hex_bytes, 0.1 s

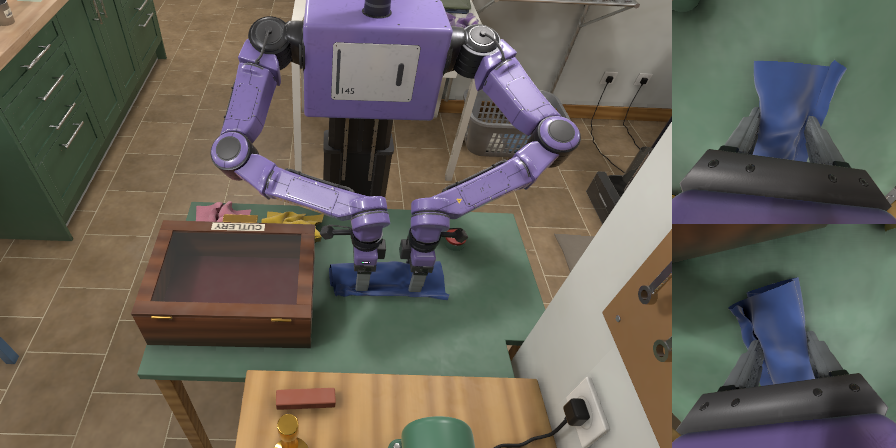R 97 911 680, 0 100 0, 0 0 100, 61. L 223 910 680, -1 100 0, 0 0 -100, 61. Base. Camera 931, 3 73 68, 100 -4 0

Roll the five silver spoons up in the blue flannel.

80080080080080080062F80B807800800800800615800800800
